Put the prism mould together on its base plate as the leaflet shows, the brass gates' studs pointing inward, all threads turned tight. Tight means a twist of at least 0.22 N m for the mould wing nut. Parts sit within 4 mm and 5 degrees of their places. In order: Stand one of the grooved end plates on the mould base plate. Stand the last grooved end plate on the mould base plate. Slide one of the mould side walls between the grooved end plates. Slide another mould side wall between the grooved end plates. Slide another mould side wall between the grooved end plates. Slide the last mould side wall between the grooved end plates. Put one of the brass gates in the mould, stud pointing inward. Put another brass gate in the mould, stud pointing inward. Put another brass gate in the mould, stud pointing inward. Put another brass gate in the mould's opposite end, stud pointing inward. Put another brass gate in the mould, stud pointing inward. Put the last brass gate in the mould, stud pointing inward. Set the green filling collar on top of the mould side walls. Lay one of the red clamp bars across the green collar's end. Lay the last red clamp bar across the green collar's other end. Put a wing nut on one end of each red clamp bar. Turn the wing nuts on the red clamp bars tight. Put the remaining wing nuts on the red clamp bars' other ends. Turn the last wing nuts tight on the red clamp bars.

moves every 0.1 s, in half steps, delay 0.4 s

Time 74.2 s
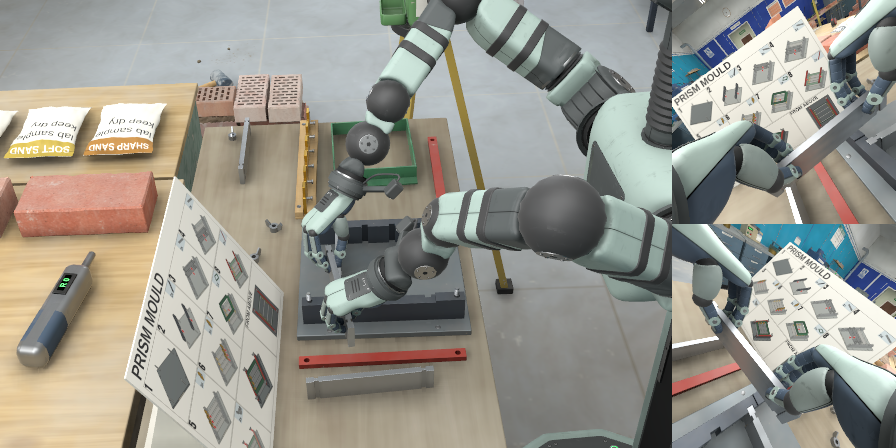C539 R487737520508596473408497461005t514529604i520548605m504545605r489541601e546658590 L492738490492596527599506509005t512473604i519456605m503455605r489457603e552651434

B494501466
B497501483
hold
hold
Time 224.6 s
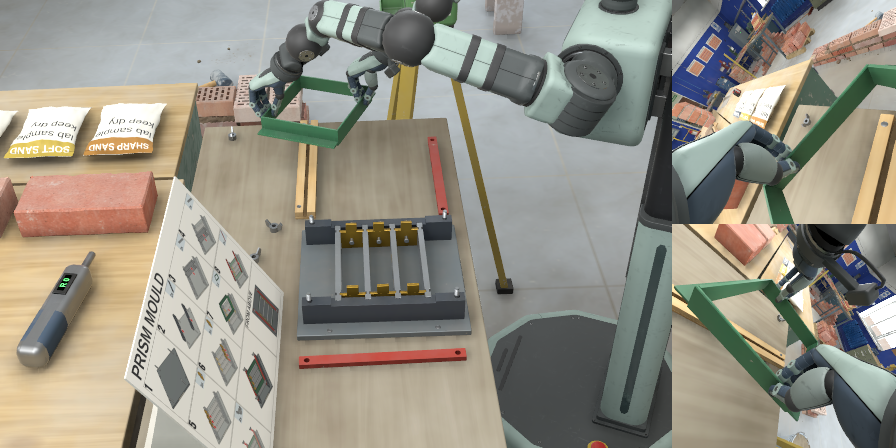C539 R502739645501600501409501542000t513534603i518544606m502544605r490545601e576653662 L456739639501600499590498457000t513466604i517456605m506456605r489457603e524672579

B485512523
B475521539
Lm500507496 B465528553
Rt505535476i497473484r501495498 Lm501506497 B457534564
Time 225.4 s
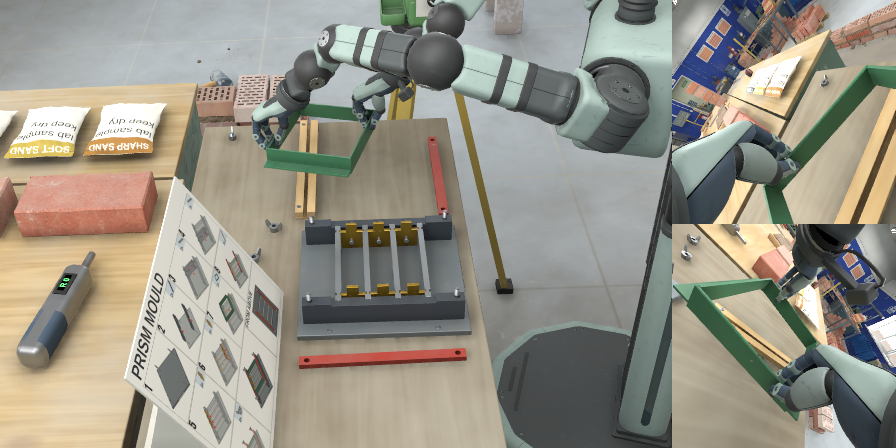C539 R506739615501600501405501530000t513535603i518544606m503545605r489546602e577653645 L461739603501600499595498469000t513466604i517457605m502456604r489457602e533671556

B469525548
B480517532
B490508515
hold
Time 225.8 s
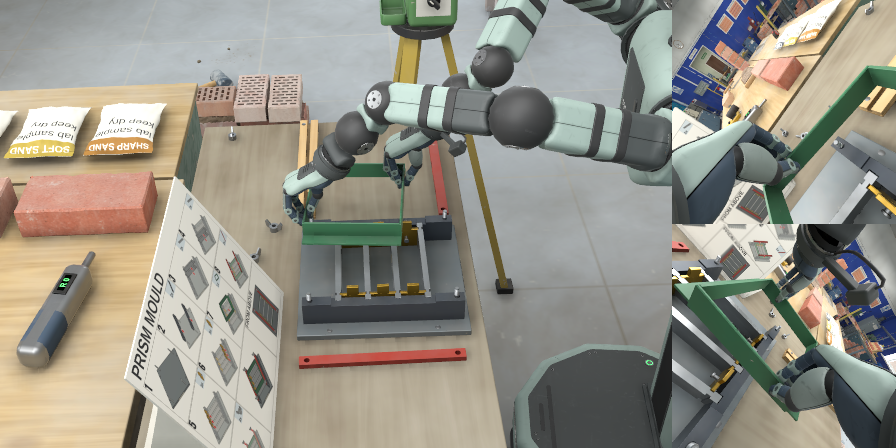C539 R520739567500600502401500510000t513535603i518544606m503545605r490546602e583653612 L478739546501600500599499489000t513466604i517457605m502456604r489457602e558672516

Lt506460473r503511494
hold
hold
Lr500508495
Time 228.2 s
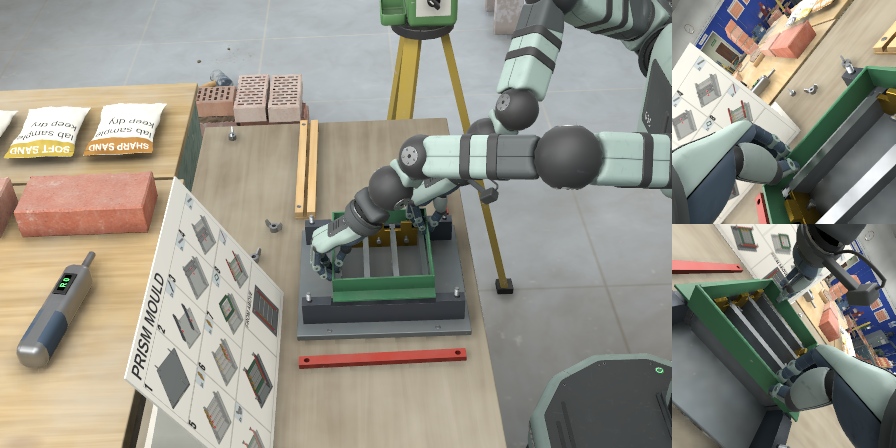C539 R527750552499600504400499502000t513534604i518543606m503544605r490545602e584661595 L487750528500600502600500496000t513466604i517456605m502456604r490456602e572678498

hold
hold
R506500504t503528485i498479490m501489494r500495498 L504498500t503469482i499516492m501506497r501507496
Rt501510496i499493497m500496498r500498499 Lt501488496i500506498m501502499r500503499
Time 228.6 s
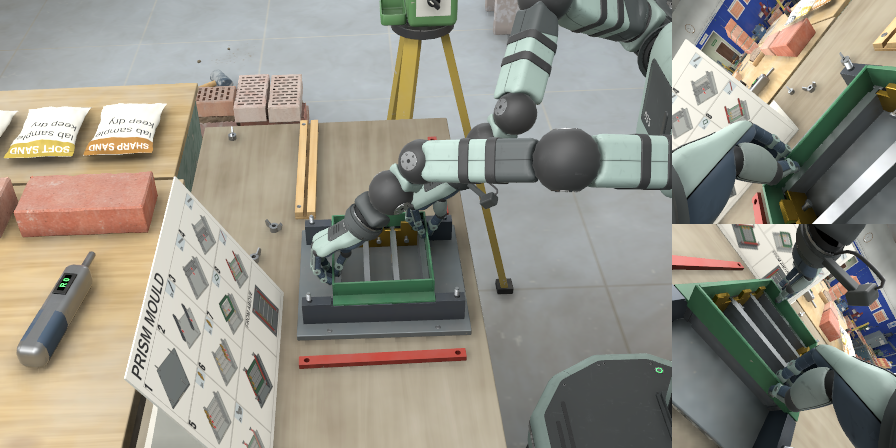C539 R527752552499600504400499502000t513534604i518543606m503544605r490545602e581663596 L487752528500600502600500497000t513466604i517456605m502455604r490456602e572679498

Rt500499500i500501500m500501500r500501500 Lt500501500i500499500m500499500r500499500
hold
Rr500501500 Li500499500m499499500r500499500
R503498503t500500499i500500499m500500499r500501500 Lt500500499m500499500r500499500
Rt500497499i500502499m500502499r500503500 Lt500502500i500497500m500497500r500497500
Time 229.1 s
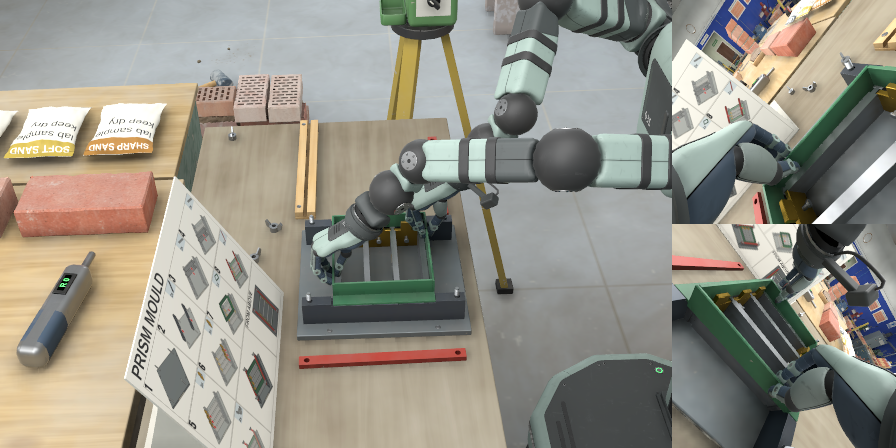C539 R527752552498600504400498502000t513533604i518544606m503545606r490545602e581664596 L487751528500600502600500497000t513466605i518455605m503455605r489455602e572679498

Rt500494500i500507499m500506499r500505500 Lt500506500i500494500m500495500r500494500
Rt500494501i500507499 Lt500505500m501496500r500495500
Rt500497501i500504500m500503500r500502500 Lt500503500i500497500
R503498501t500498501i500503501m500503501r500503500 L503496503
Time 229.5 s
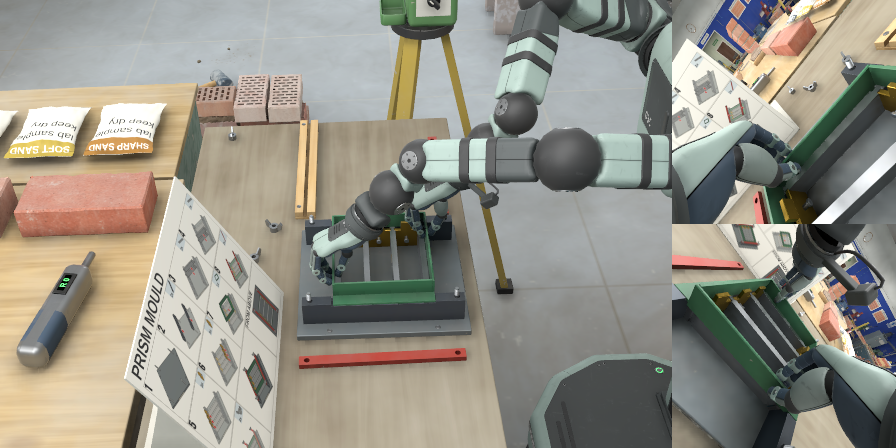C539 R527752552499600504400499502002t513532604i518546606m503547606r490547602e581664596 L487751528500600502600500497003t513468604i518453605m502453605r489454602e571679498

R503484501t500498500i500502500r500503500 L503484503t500503500i500498500m500497500r500497500
R503470501i500501500m500502500 L503468503
R503464503t500499500 L503462503t500502500
R503468503 L503466501
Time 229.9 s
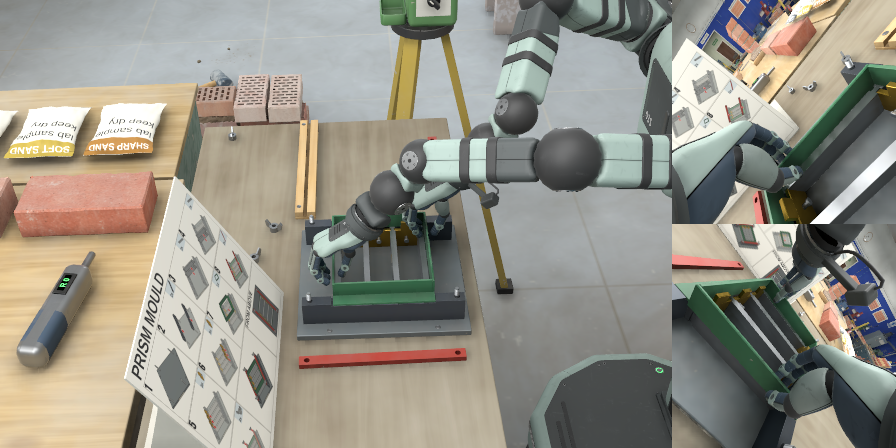C539 R527752552499600504400499502013t513526604i518552605m503552605r490552602e581664596 L487751528500600502600500497012t513473605i518448605m503449605r489448602e571679498

R502480504 L503480501
hold
R501498502
hold
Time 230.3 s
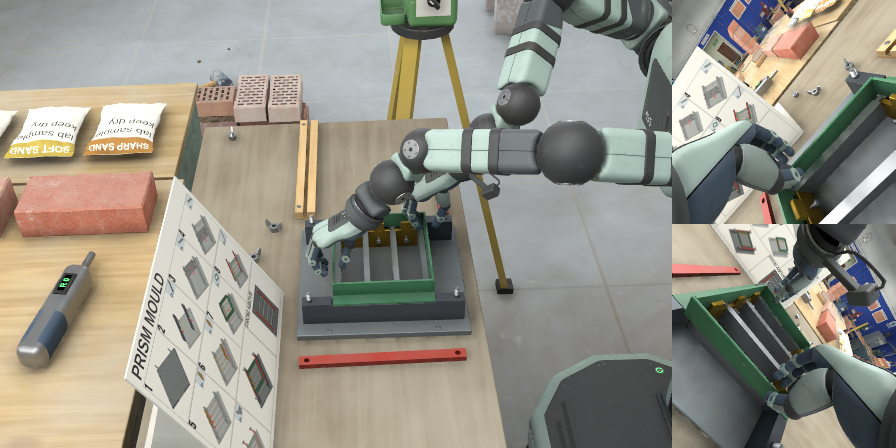C539 R527746552499600504400499502017t513524604i518554605m503554605r490554602e583661597 L487746528500600501600500497017t513475605i518446605m503446605r489446602e572676498

L503496503
hold
R503496503
R505496502 L505496502
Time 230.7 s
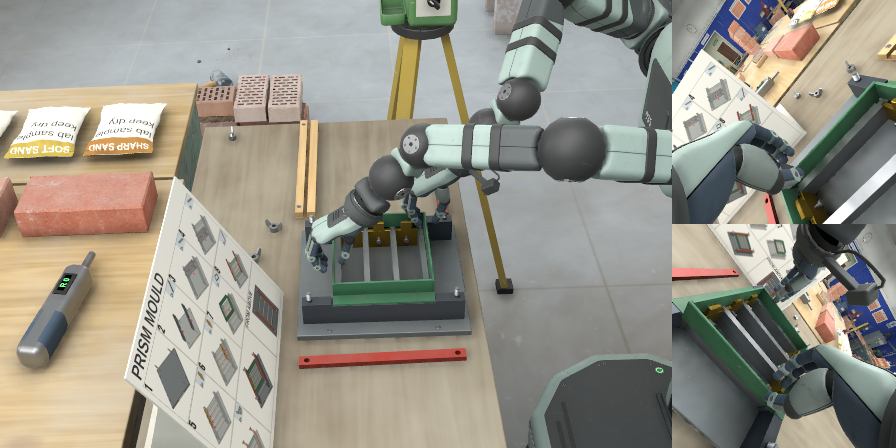C539 R527745552499600504400499502017t513524604i518554605m503554605r490554602e583660597 L487744528500600501600500497017t513475605i518446605m503446605r489445602e573675498

hold
hold
hold
Lt500501500i500498500
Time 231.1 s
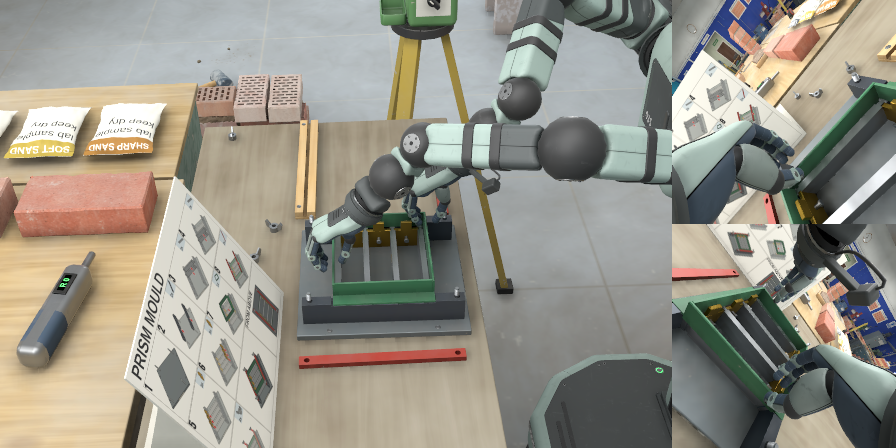C539 R527744552499600504400499502017t513524604i518554605m503554605r490554602e583659597 L487744528500600501600500497017t513475605i518446605m503446605r489445602e573675498

Lt500508501i499489502m501506497r500504498
Lt500521502i498477502m501517480r501515487
Lt500530500i496471499m502518465r502522470
Lt500527497i496476496m501510466r502517462
Lm501501478r501505471
Lr500498484
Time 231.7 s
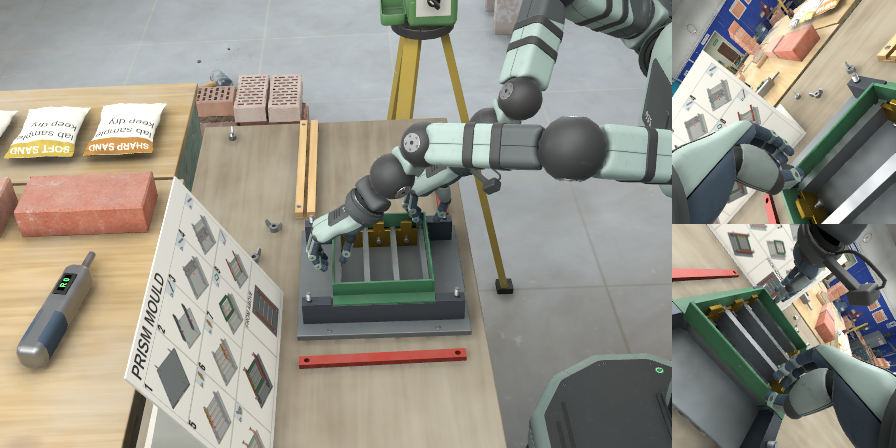C539 R527744552499600504400499502017t513524604i518554605m503554605r490554602e583659597 L488744528500600501600500497020t513477605i518443606m503447604r489446602e573674498

Lm500499496r500499493
Lr500500496
hold
hold
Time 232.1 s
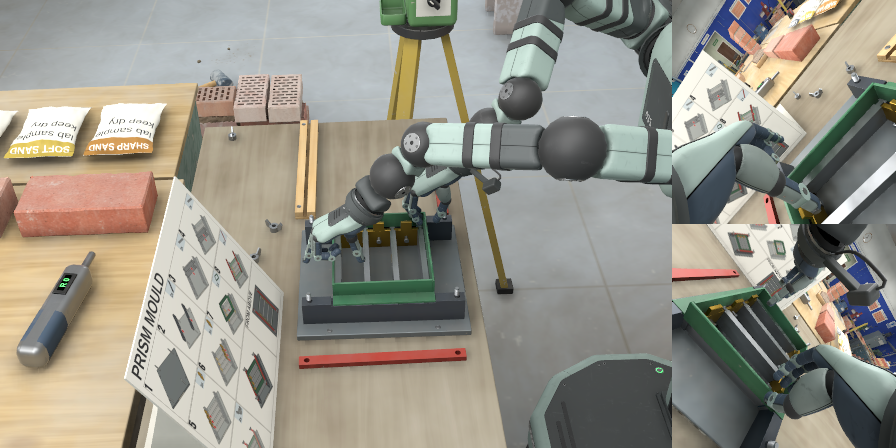C539 R527744552499600504400499502017t513524604i518554605m503554605r490554602e583659597 L488744528500600501600500497054t513506605i514414605m505464569r491468567e573674498

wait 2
Rt500499500i500502500
Rt499493502i499509502m501494495r500497498
Rt499481502i497522502m501485482r501485488
Rt500471500i496529499m501484470r502479472
Rt501472497i496525496m501491467r502483462
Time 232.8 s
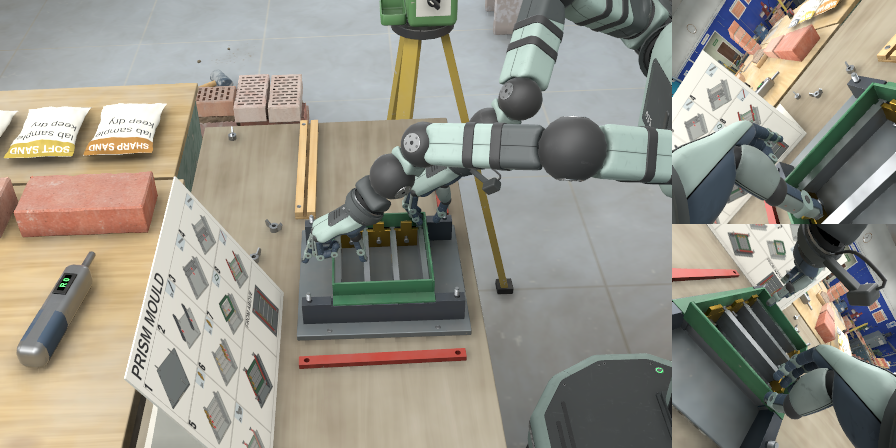C539 R527744552499600504400499502017t513524604i518554605m503554605r490554602e583659597 L488744528500600501600500497060t512510603i513413604m505463562r491466556e573674498

Ri498515497m501497479r501494467
Ri498506498m501499490r500502483
Rm500499495r500501493
Rm500500496r500500497
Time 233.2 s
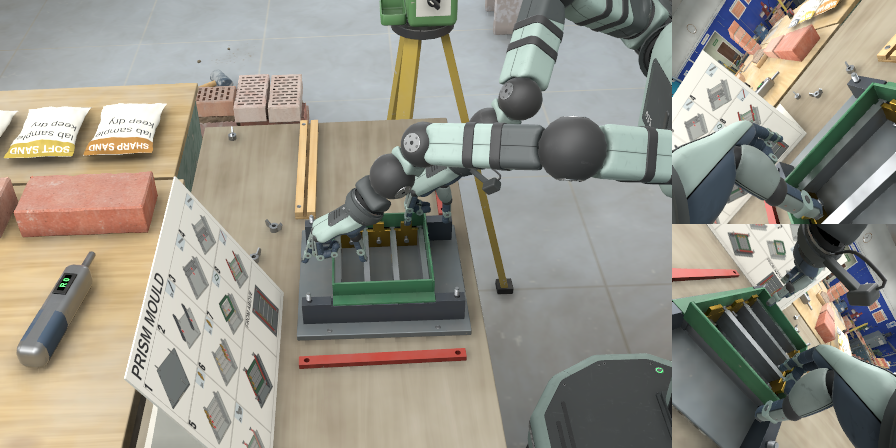C539 R527744552499600504400499502044t512502606i515579607m504538581r491535582e583659597 L488744528500600501600500497060t512510603i513413604m505463562r491466556e573674498

Ri500501500
hold
hold
hold
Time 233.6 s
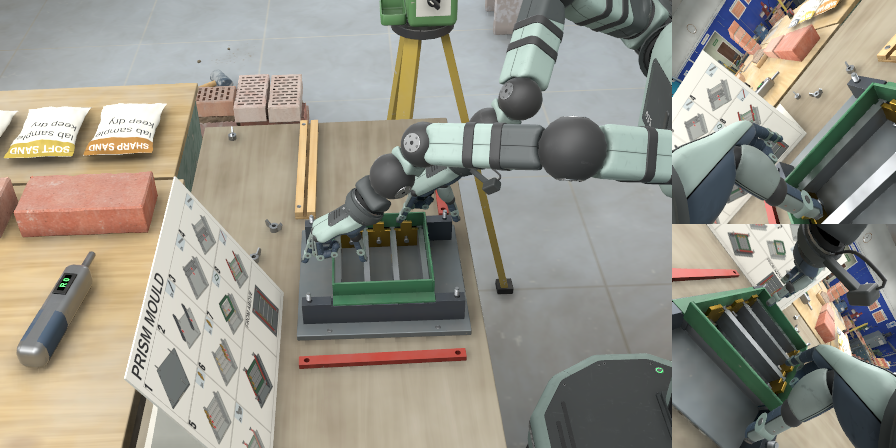C539 R527744552499600504400499502060t513490603i513588604m505536564r492534557e583659597 L488744528500600501600500497060t512510603i513412604m505463562r491466556e573674498

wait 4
R503486518t500508501i500497501
R506474536t500510499i500494502
R509478565498498501500t500513493i500491499
R513490590t500512489i500490495
R514498604t500511488i500490489
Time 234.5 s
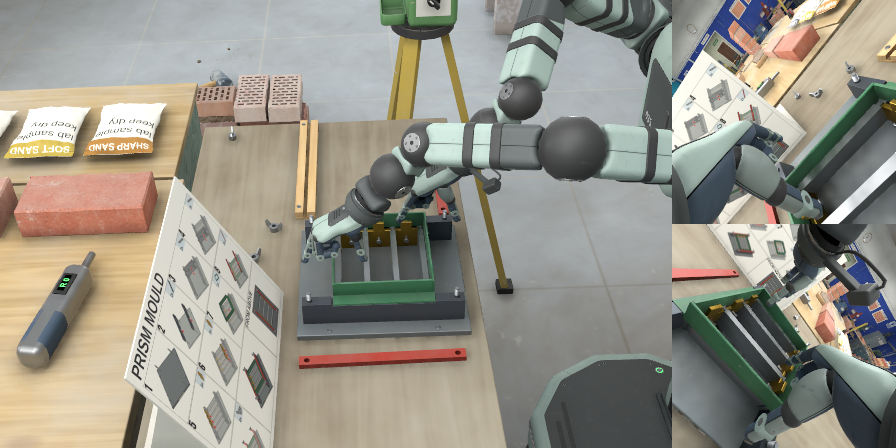C539 R527744552499600504400499502061t513489603i513589604m505537562r492534555e583659597 L488744528500600501600500497060t512510603i513412604m505463562r491466556e573674498

R515500606499498498500t500510492i500491487 L504496505t500493502i500502501
R515498606t500510496i500491491 L512488513t500490499i499505501
R516498608i501491496e512494603 L525478524t500487494i499509498
R515498606500498500500i500496500 L545480546500502500500t500488488i500510493
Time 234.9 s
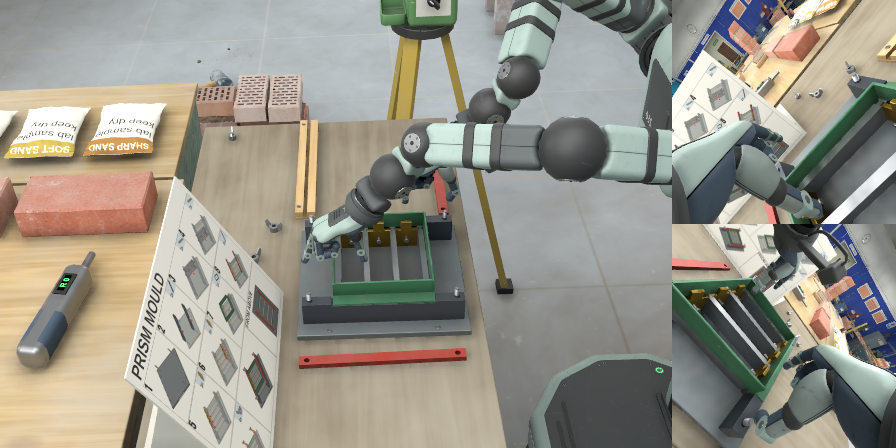C539 R529741565498600503400498501041t513504598i513578604m505537562r492534555e584653609 L488744528500600502600500497060t512510603i513412604m505463562r491466556e573674498

R516498608i501496500 L560490566t500490488i500510489
R516496608i500496500 L568498576t501491492i501509488
R516498608499498498500 L571498579500502500500t501490497i501509493
R513498607t500497500i500499500 L571498579t501492499i501509497e499488524
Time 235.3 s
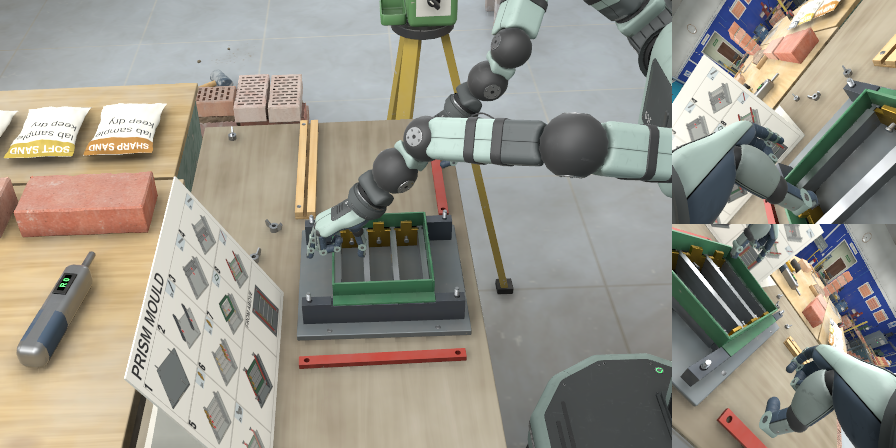C539 R532741584499600503400499500025t513515591i513568591m505537562r492534555e586650629 L489743529500600501600500497050t512502604i513416605m505463562r491466556e573672498

R513498607t501503499i501495498m500500499r500500499 L571498579499502498500i500503499
R515498606500498500500t501500500i500499500m500499500r500501500e559532597 L574500580499502498500i500504500
R514500604t500502500i500497500 L573498578500502500500i500503500
R516516602t500500501i500502501r500500501 L573498578500502500500
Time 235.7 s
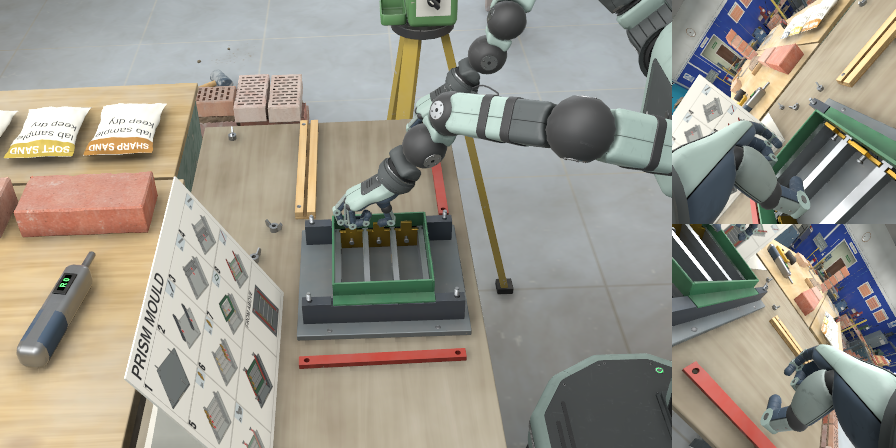C539 R535741607499600503400499499019t513518590i514562591m505537562r492534555e594650651 L501741543500600501600500496030t513489591i513431593m505463562r491466556e575667500

R513536590500500500500 L571498575499502498500t500503500i500501500
R510560567m500501500 L571500575499502498500t500498499i501505499m500500499r500500499
R506576541 L569502573500502500500t500499500i500501500m500501500r501500500
R504572520 L565514569500502500500t500499500i500499500r501500500
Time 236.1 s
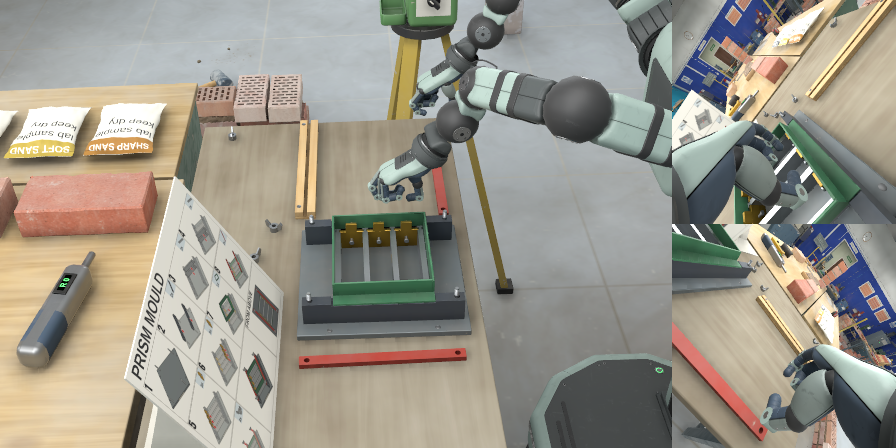C539 R538741632500600501400500497017t514518590i514559591m505536562r492534555e607656672 L518741562499600500600501494019t514482591i514438592m505463562r491466556e575664508

R502554506 L558532558m500500501r500500501
R504528498 L538560534500502500500r499500500e488540546
L515578511
R501498497 L503576497
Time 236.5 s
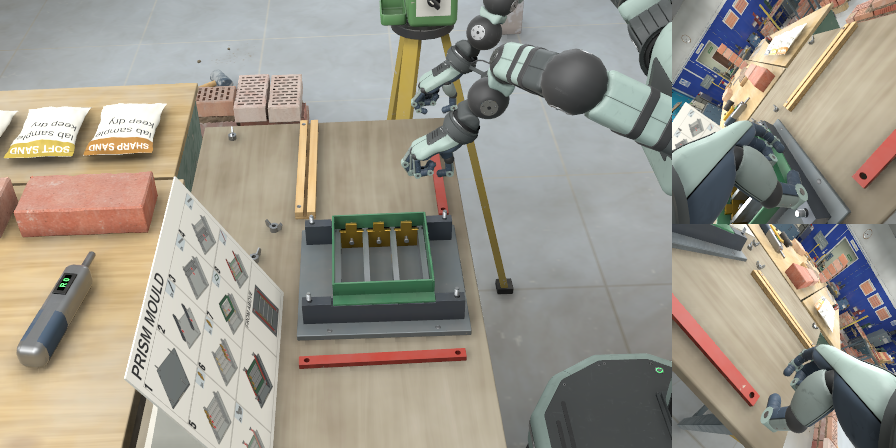C539 R540753647500600501400500497018t514519591i514560591m505537562r492534556e612667682 L533741578500600499600500493017t514482590i514442591m505463562r492466555e576662521

R501498497500498500500 L500554496500500500500
L502526499
hold
L504500498
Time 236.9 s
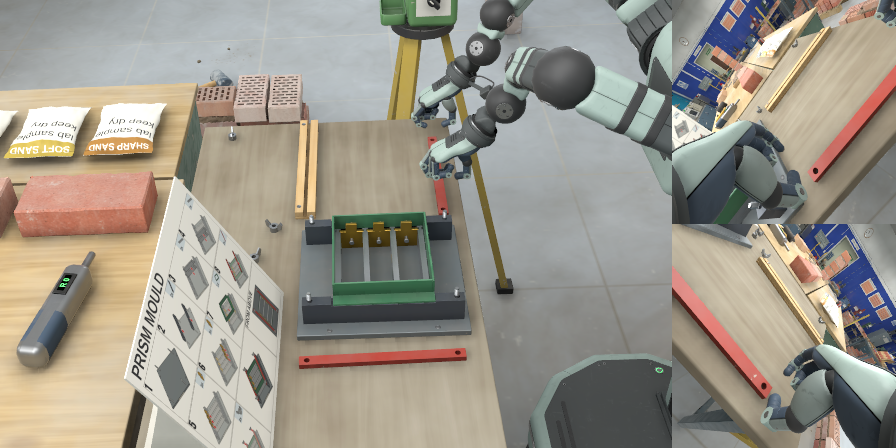C539 R541761648500600501400500497018t514518591i514560591m505537562r492534556e610670683 L541753586500600499600500492018t514482591i514439592m505463563r491466556e575668531

hold
hold
hold
R501498497 L501498497
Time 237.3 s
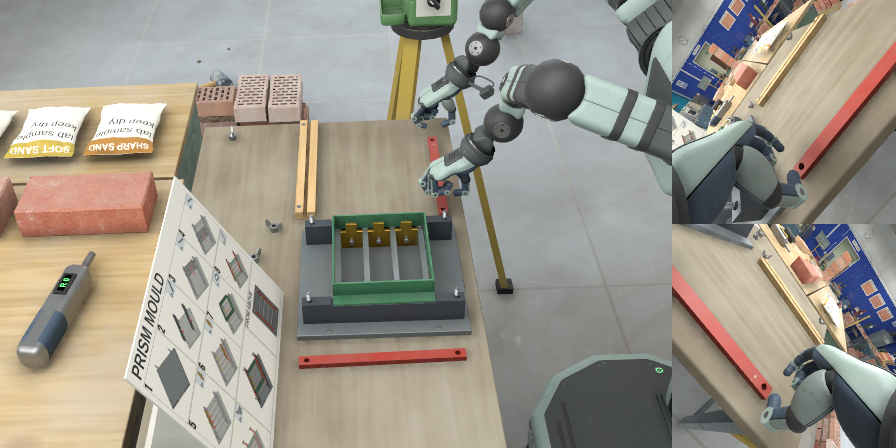C539 R541761648500600501400500496018t514518591i514560591m505537562r492534556e610670683 L541760586500600499600500492018t514482591i514439592m505463563r491466556e574673533

R500498494 L500500494
Re495504498
L502500495
hold
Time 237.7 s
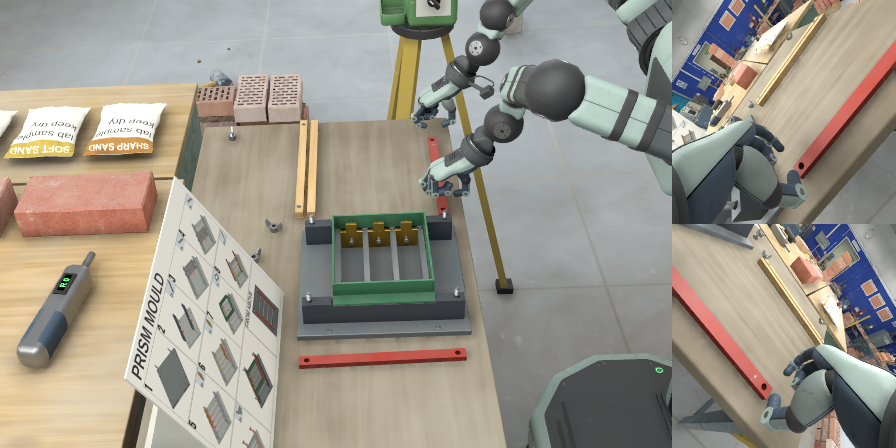C539 R541761648500600501400500496018t514518591i514560591m505537562r492534556e610670683 L541760586500600499600500492018t514482591i514439592m505463563r491466556e574673533

hold
R501518497 L501520497
R499540498500502500500 L499540498499500498500
R499548498 L497546499
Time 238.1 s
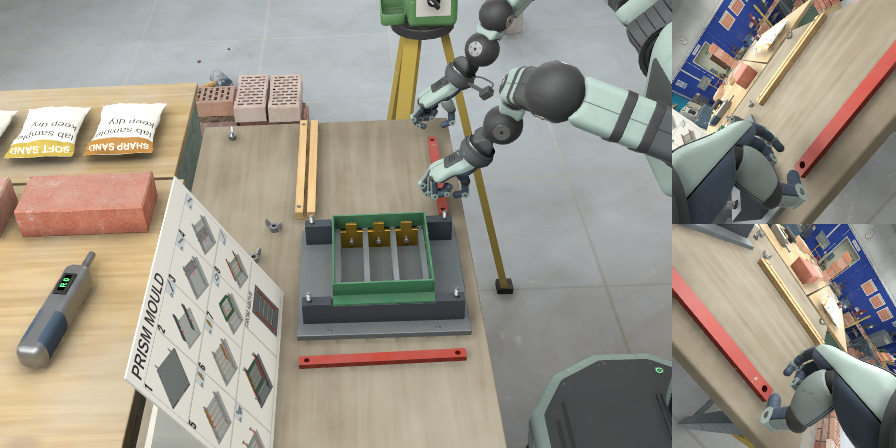C539 R540761648500600501400500496018t514518591i514560591m505537562r492534556e610671683 L540761585500600499600500492018t514482591i514439592m505463563r491466556e573673532

R499538498 L499536498
R502522499 L503520497
L504506498
hold
